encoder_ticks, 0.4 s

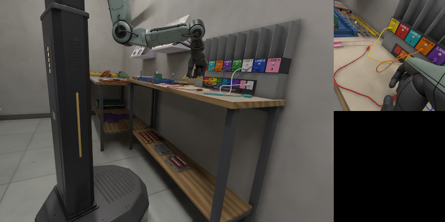R joints 55 6 96 37 -92 -56, 433 -261 913, -3 18 -98, 99 17 0, 10, tips 22 36 128, 24 77 130, 8 52 89, -14 49 80. Torso joints 792. Base. Camera -312 -827 934, 69 69 -23, 72 -69 7
2671,2113,3136,2474,1004,1407,10,22,36,128,24,77,130,8,52,89,-14,49,80,792,0,0,2048

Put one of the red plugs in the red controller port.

2672,2061,3211,2440,1084,1588,10,22,36,128,24,77,130,8,52,89,-14,48,79,792,0,0,2048
